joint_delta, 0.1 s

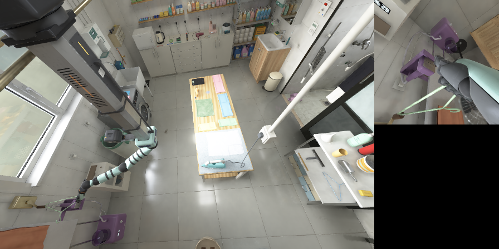R joints -31 70 45 3 -58 -156, 774 419 1128, 97 25 2, -7 35 -94, 0, tips 55 100 78, 23 54 74, 5 53 78, -12 52 75, -29 49 70. Torso joints 186. Base. Camera -490 548 2382, 9 -53 -84, -99 6 -14

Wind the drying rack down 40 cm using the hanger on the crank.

R496525442516556501500t500500500i500500500m500500501r500500501l500500500 B500500500
